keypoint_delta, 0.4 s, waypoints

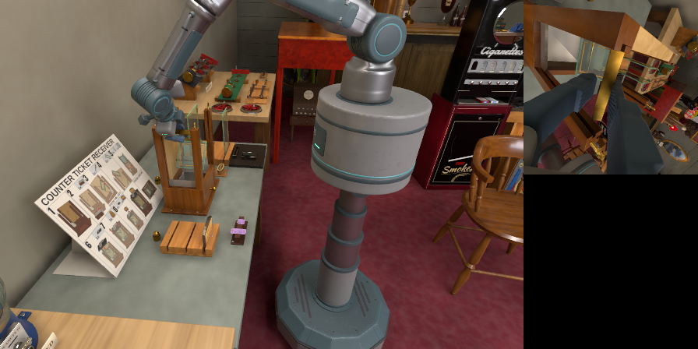R -265 426 976, 6 69 73, 5 -73 68, 22. Base. Camera 743, 1 52 85, 100 -2 0

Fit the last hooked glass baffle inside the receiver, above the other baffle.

R499483487499502498499503499 B499499500
